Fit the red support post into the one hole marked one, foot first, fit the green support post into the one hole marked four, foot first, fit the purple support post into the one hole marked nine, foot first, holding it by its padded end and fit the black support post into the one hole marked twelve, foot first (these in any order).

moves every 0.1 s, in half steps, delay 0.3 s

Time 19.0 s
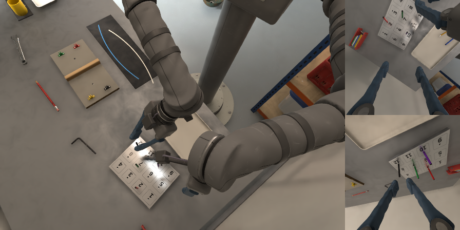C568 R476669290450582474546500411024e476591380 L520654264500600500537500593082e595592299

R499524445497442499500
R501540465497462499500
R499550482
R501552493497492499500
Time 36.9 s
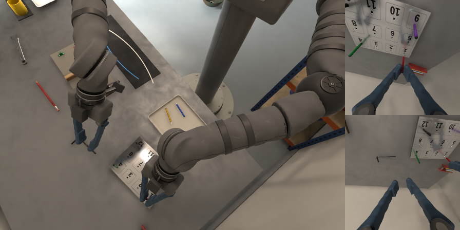C568 R443653285475585453588500452024e453589397 L486674247468585458580500440004e583603303

hold
hold
hold
hold
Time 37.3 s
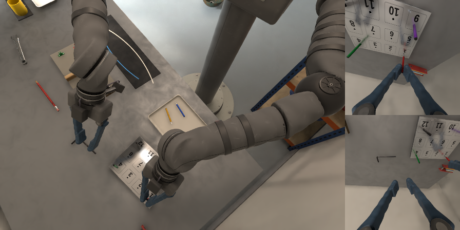C568 R443653285474585453588500452024e453589397 L486675247468585457580500440004e583603303

L498502501
L498506501
L498512501
L500518500
L500522500
hold
L500508500
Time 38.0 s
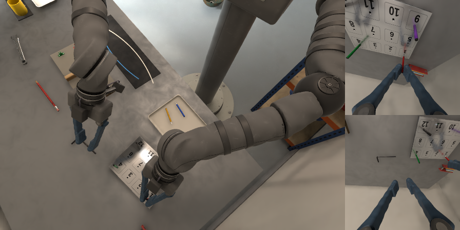C568 R443653285474585453588500452024e453589397 L486676247468585457580500440004e583604304

hold
hold
L500502500500500500518
hold
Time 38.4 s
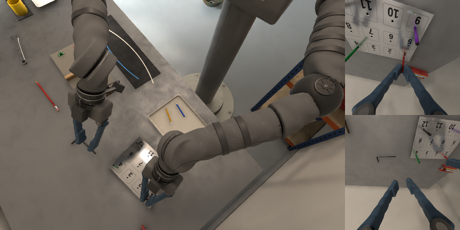C568 R443653285474585453588500452024e453589397 L486679247468585457580500440004e583605304

hold
hold
hold
hold
hold
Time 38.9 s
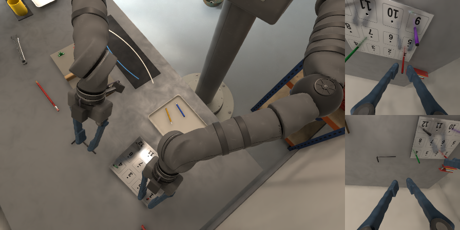C568 R443653285474585453588500452024e453589397 L486679247468585457580500440024e583605304

hold
L500490500
L500476500e503494498
L502458499
L502446499
L503442501
L506442506
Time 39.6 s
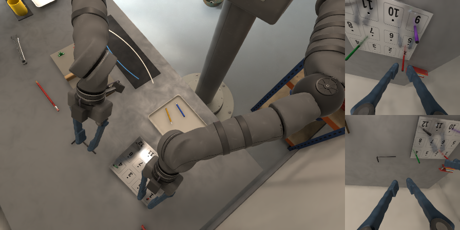C568 R442653285475585453588500452024e453589397 L486677247468585457580500440024e583605304

L515440515
L527438524
L536434532
L540436535
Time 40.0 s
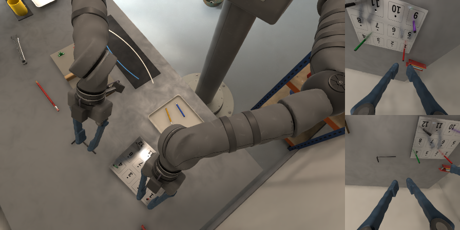C568 R442653285475585453588500452024e453589397 L486667248468585457580500440024e585600303

L535446533
L525460525
L515478515
hold
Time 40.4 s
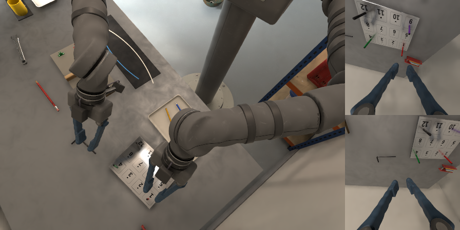C568 R443653285475585453588500452024e453589397 L491657252468584457580500440024e593592300

hold
hold
hold
hold
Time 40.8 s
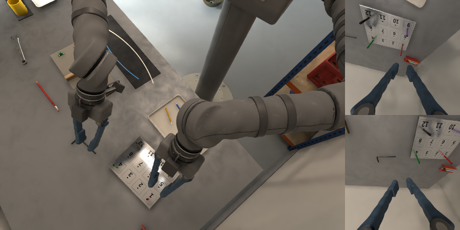C568 R443653285475585453588500452024e453589397 L495652255468585457580500440024e597588299

hold
hold
hold
hold
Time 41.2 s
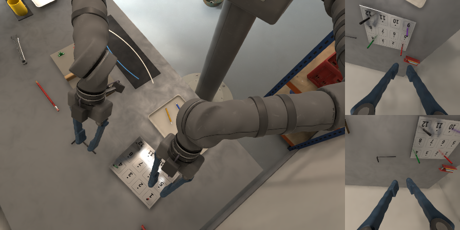C568 R443653285474585453588500452024e453589397 L495652255468585457580500440024e597588299

hold
hold
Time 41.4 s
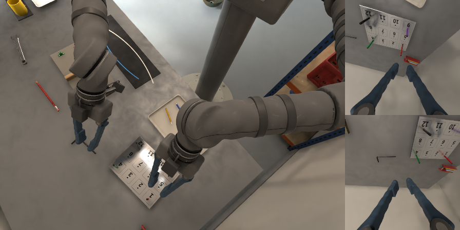C568 R443653285474585453588500452024e453589397 L495652255468585457580500440024e597588299

hold
hold
hold
hold
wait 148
done
